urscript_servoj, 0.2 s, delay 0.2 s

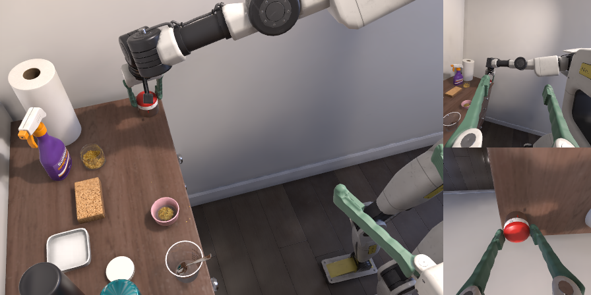R joints 82 4 24 14 63 -50 8, 693 -502 61, 4 -28 -96, 99 13 0, 60. L joints 49 60 -20 127 -39 32 -99, 428 142 484, 5 -100 -7, -99 -6 15, 124. Torso joints 536. Camera 706 338 905, -16 -57 -80, -96 28 0
servoj([1.4379, 0.0627, 0.4157, 0.2508, 1.1013, -0.8707, 0.1450]) # right
rq_move(131) # right
servoj([0.8594, 1.0435, -0.3544, 2.2166, -0.6844, 0.5599, -1.7233]) # left
rq_move(0) # left
set_torso([0.536])

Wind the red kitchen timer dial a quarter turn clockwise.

servoj([1.4388, 0.0654, 0.4131, 0.2410, 1.0901, -0.8697, 0.1580]) # right
rq_move(86) # right
servoj([0.8582, 1.0436, -0.3550, 2.2162, -0.6843, 0.5601, -1.7245]) # left
